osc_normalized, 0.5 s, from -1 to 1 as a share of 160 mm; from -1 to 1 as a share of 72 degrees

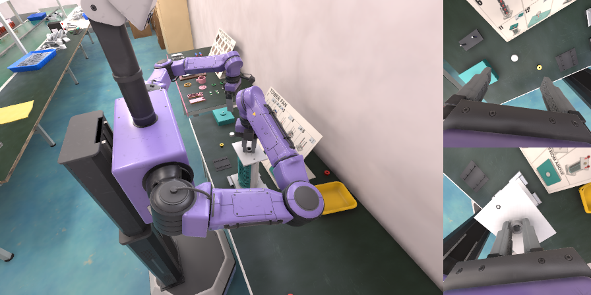R 368 1 240, 0 0 -100, 85 -52 0, 23. L 439 342 222, 0 0 -100, -66 -75 0, 94. Base. Camera 113 -530 812, 19 70 -69, 94 -33 -7

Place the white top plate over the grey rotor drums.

[0.000, 0.002, -0.080, 0.000, 0.000, 0.000, 1.00, 0.000, 0.000, 0.000, 0.000, 0.000, 0.000, -1.00, 0.000, 0.000, 0.000]
